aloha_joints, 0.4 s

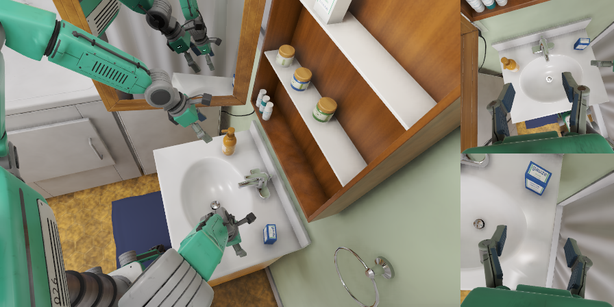R joints 124 -11 23 95 -72 -29 98, 565 -102 167, 36 -13 -92, -24 -97 5, 92. L joints 157 3 10 109 -1 -16 -4, 576 209 410, 52 -16 -84, -21 -98 6, 78. Torso joints 393. Base. Camera 378 -240 1058, 30 44 -85, 89 -45 8
[2.741, 0.055, 0.170, 1.902, -0.021, -0.283, -0.075, 0.67, 2.161, -0.200, 0.406, 1.662, -1.255, -0.511, 1.715, 0.79, 0.393, 0.000, 0.000, 0.000]

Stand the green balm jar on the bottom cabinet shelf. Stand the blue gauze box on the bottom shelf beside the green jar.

[2.739, 0.039, 0.251, 1.765, -0.020, -0.218, -0.086, 0.67, 2.075, -0.253, 0.376, 1.565, -1.487, -0.574, 2.011, 0.79, 0.393, 0.000, 0.000, 0.000]
